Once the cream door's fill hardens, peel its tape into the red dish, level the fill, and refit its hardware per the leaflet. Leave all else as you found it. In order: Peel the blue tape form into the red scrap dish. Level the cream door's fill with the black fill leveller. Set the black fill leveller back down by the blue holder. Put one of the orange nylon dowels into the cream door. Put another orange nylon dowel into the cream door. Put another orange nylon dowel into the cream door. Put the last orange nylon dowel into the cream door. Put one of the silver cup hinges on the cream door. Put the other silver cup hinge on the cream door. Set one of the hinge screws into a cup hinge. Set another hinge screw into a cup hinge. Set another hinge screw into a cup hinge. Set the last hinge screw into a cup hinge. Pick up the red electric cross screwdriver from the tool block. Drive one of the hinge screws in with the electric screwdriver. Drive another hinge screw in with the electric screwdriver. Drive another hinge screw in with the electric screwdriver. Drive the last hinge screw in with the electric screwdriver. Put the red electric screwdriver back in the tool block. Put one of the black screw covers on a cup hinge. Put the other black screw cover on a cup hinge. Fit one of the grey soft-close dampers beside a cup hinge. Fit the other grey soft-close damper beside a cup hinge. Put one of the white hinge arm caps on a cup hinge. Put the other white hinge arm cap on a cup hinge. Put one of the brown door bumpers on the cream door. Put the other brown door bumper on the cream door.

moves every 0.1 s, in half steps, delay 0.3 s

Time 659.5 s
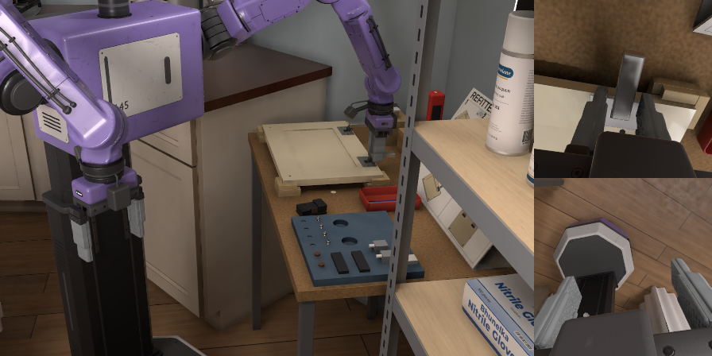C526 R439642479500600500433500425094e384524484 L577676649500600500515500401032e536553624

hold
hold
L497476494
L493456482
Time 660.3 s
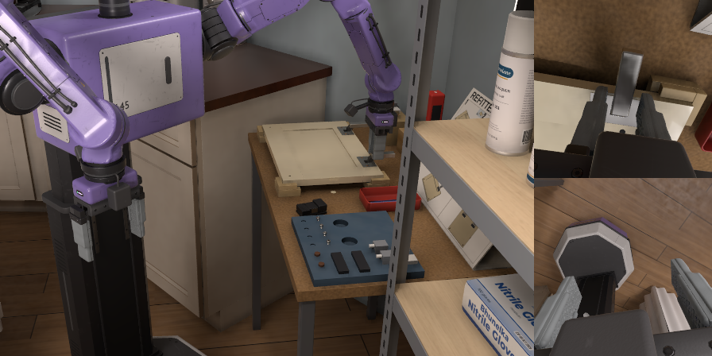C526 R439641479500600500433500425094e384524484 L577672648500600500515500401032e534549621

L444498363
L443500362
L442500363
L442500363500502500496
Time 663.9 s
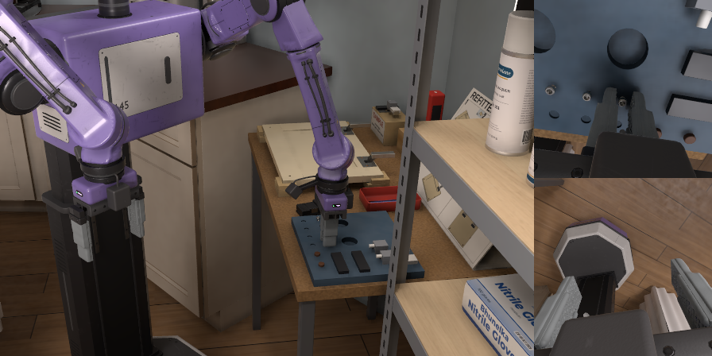C526 R439642479500600500433500425094e384524484 L538683551500600500516500401010e508551563

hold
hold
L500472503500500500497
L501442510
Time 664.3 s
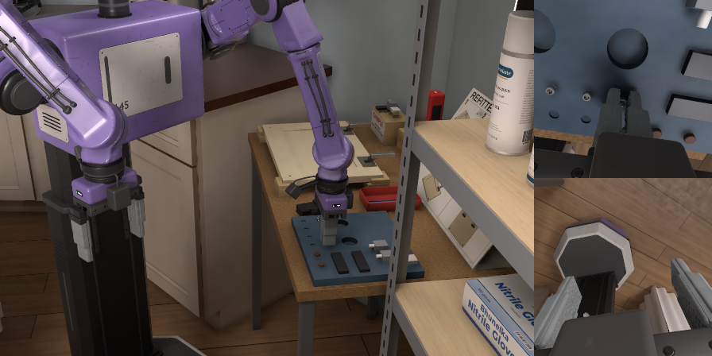C526 R439642479500600500433500425094e384523484 L538683551500600500516500401008e508551563

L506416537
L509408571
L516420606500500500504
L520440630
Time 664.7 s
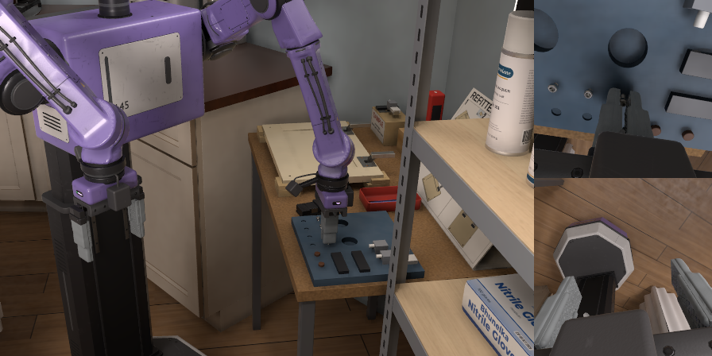C526 R439642479500600500433500425094e384524484 L538679551500600500516500401008e505546565

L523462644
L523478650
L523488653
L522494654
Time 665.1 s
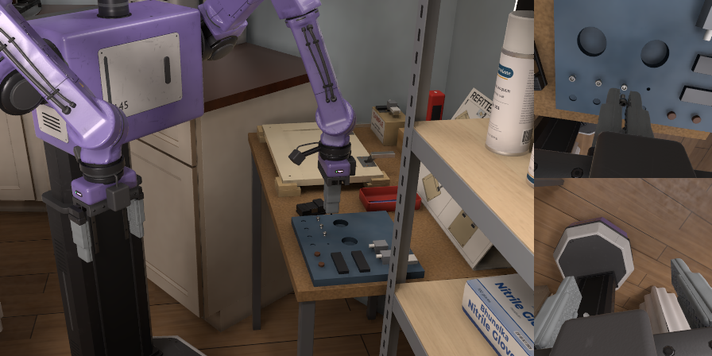C526 R439642479500600500433500425094e384524484 L540667566500600499516499401008e508535578

L522498654
L522500654
L523502655
L523502655
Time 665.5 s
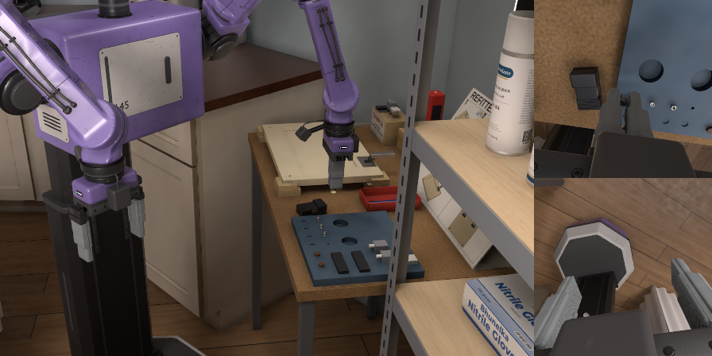C526 R439642479500600500433500425094e384524484 L544665589500600499516499401008e515531594

L523502655
L525502657
L525500657
L525500657
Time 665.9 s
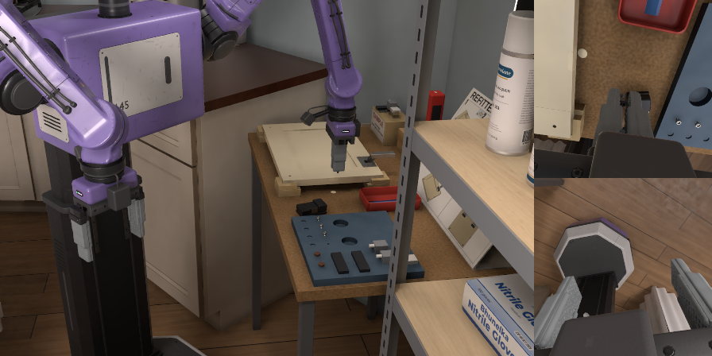C526 R439642479500600500433500425094e384524484 L548665612500600499516499401008e520531611

L523500658
L523500658e505522583
L525500657
L525500657
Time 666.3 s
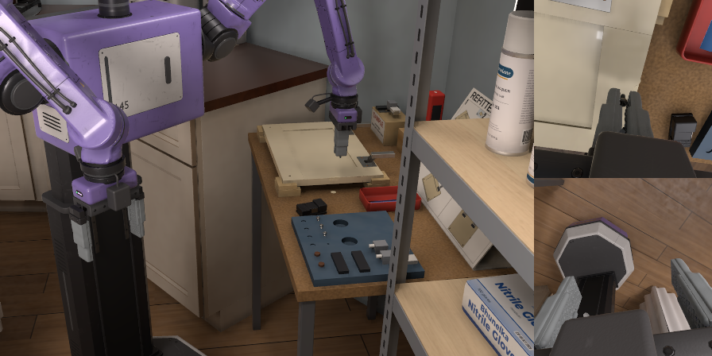C526 R439641479500600500433500425094e384524484 L552665635500600499516499401008e521533626

L525500654
L523500655e507542564
L523500655e514548551
L523502655e523556542
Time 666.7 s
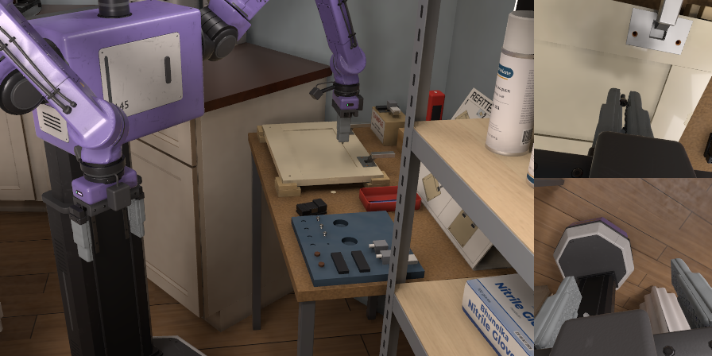C526 R439641479500600500433500425094e384523484 L556665659500600499516499401008e521537639

L523510650e523566545
L522522640e520574551
L516540603e514572551
L510552564
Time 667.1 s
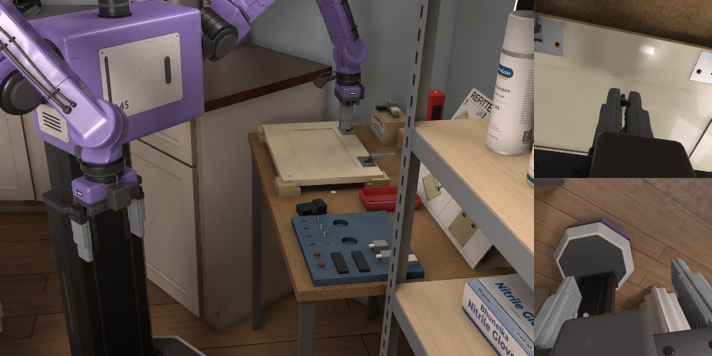C526 R439641479500600500433500425094e384523484 L559665682499600499516499401008e524545647

L504546530
hold
L501512501501500499500
hold
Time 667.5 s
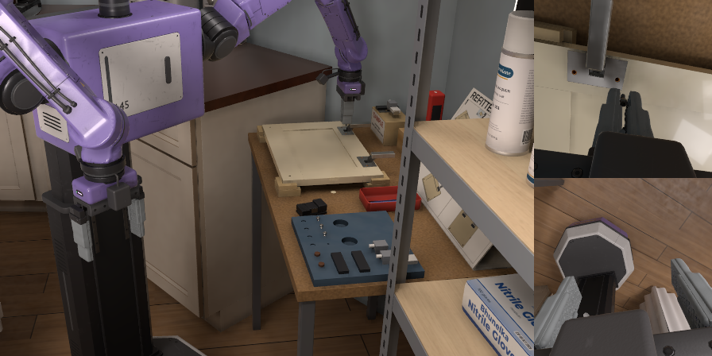C526 R439641479500600500433500425094e384523484 L562671698499600499516499401008e526555654

hold
hold
L500504497
L500508497
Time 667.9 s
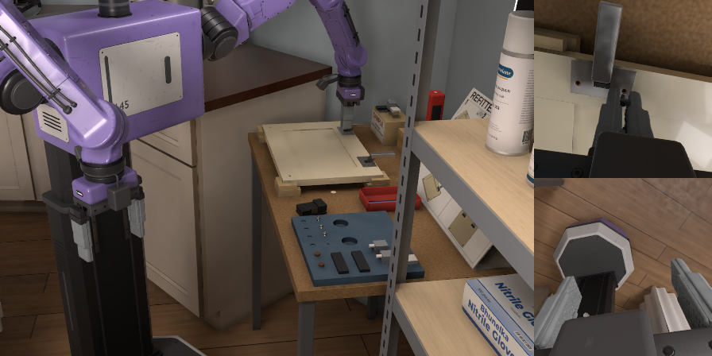C526 R439642479500600500433500425094e384523484 L562673699500600500516500401008e526556654

L500510497
L499512499
L500512500
L500512500
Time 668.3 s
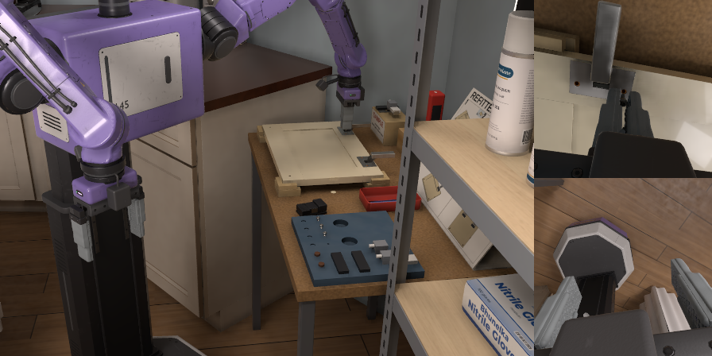C526 R439641479500600500433500425094e384523484 L562674698500600500516500401008e526557654

L500510500
L500508500
hold
hold
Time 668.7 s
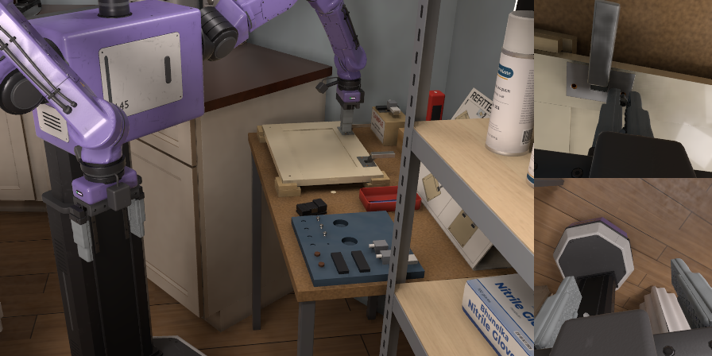C526 R439641479500600500433500425094e384523484 L562676698500600500516500401008e527558655

hold
hold
L500500500500500500510
L499500499500500500507
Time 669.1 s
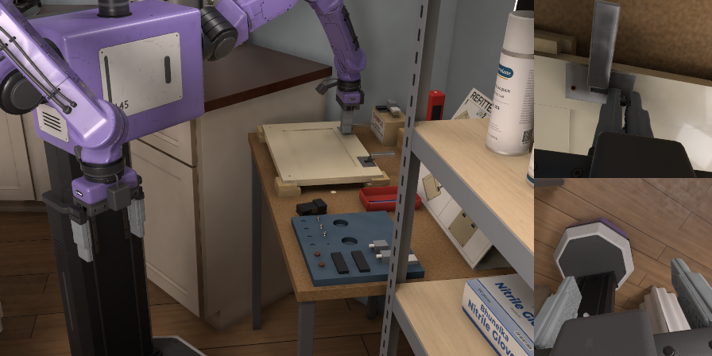C526 R439641479500600500433500425094e384523484 L562676698500600500516500401008e527559655

L500498500
hold
hold
hold
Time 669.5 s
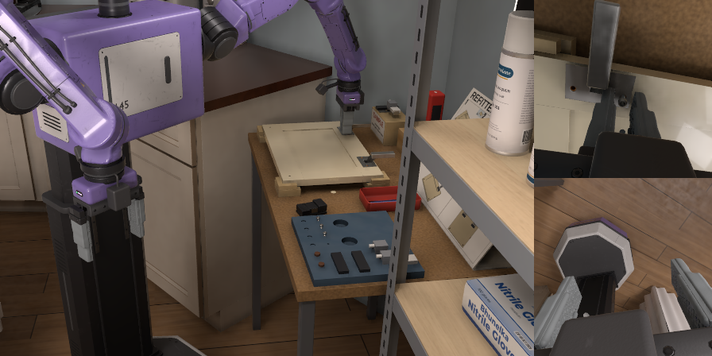C526 R439642479500600500433500425094e384523484 L562676698500600500516500401015e527558655

hold
hold
hold
L499474493
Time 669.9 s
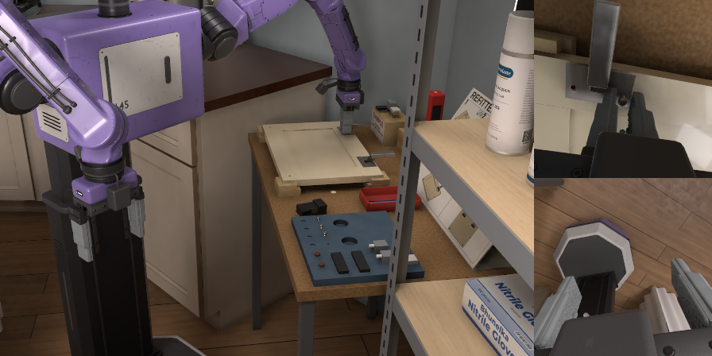C526 R439641479500600500433500425094e384523484 L562676698500600500516500401015e527558655

L494454480
L490448445
L481460408
L477476376
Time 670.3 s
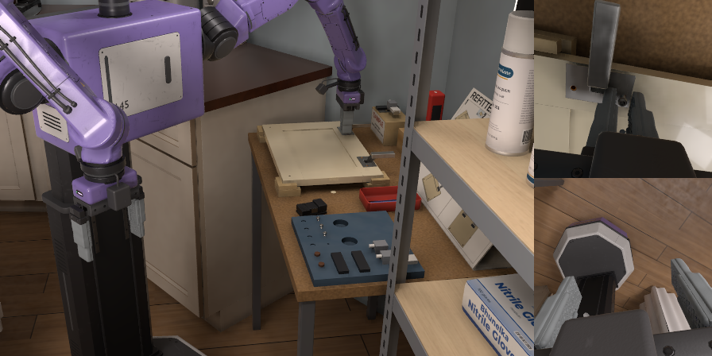C526 R439641479500600500433500425094e384523484 L562675698500600500516500401015e526556654

L474488359
L471496353
L471500353
L470500352
